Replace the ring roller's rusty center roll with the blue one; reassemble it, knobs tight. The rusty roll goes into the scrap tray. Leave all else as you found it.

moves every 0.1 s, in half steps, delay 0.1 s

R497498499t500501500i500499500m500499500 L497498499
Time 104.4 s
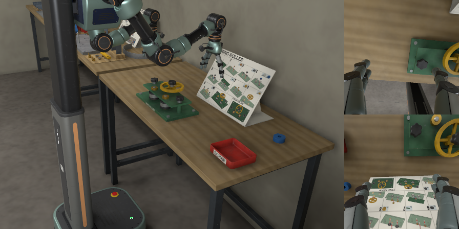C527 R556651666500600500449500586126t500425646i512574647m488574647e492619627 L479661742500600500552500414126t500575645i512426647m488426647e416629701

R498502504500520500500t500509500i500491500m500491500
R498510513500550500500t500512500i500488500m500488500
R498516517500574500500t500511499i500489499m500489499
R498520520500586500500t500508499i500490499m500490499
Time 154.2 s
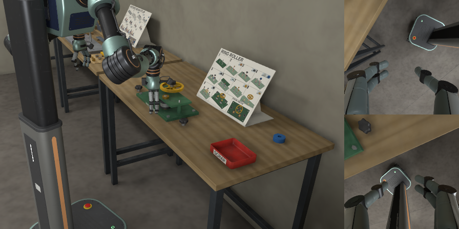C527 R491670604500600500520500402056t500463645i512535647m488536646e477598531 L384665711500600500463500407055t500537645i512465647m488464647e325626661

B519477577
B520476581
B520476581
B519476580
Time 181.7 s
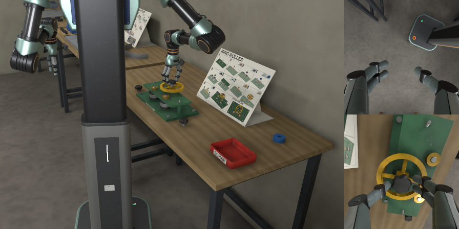C527 R509677695500600500421500439046t500468646i512531647m488531647e547603628 L357665690500600500544500410055t500537645i512465647m488464647e352626613

R499500498500612500500
R499500498500610500500
R500498500500608500500
R500498500501608502500
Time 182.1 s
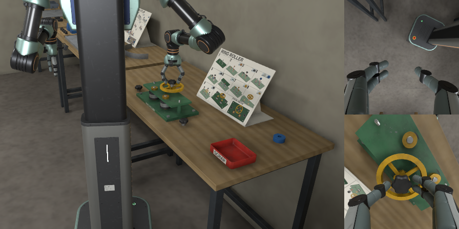C527 R508677695500600500402500519046t500468646i512531647m488531647e547603627 L357665690500600500544500410055t500537645i512465647m488464647e352626613

R500498500501608502500
R499498498500610500500
R499498498498612501500
R499500498500608500500
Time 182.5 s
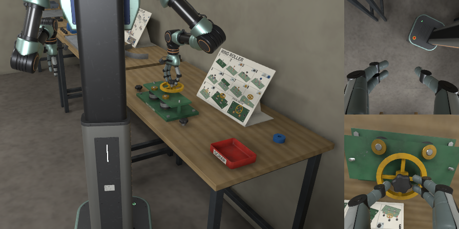C527 R509677695499600500458500591046t500468646i512531647m488531647e548602628 L357665690500600500544500410055t500537645i512465647m488464647e352626613

R499500498500608500500
R499498498500612500500
R499498498500610500500
R499498498500604500500
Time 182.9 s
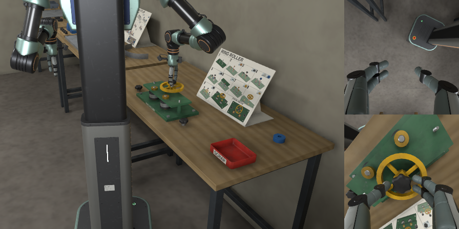C527 R509677695500600500529500596046t500468646i512531647m488531647e547602628 L357665690500600500544500410055t500537645i512465647m488464647e352626613

R500498500500564500500
hold
hold
R499500498
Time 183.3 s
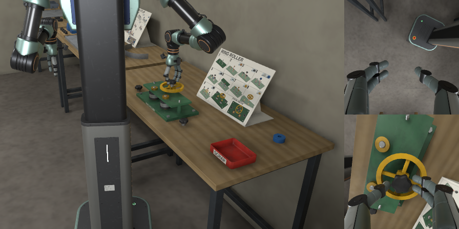C527 R509677695500600500563500578046t500468646i512531647m488531647e547602628 L357665690500600500544500410055t500537645i512465647m488464647e352626613

Rt500504500i500495499m500496500
Rt500505500i500494499m500495500
Rt500505500i500494500m500495500
Rt500505500i500495500m500495500
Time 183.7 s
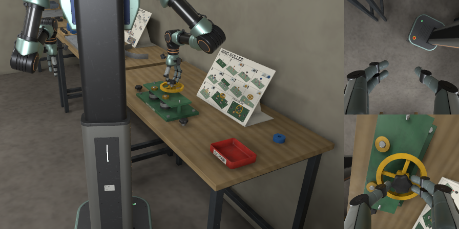C527 R509677695500600500563500578038t500472646i512527646m488527647e547602628 L357665690500600500544500410055t500537645i512465647m488464647e352626613

Rt500505500i500495500m500495500
Rt500501500i500499500m500495500
Rt500509497i500493498m500493498
Rt500518493i500486495m500487495
R499498498500494500500t500525489i500480493m500481493
R499498498500456500500t500524490
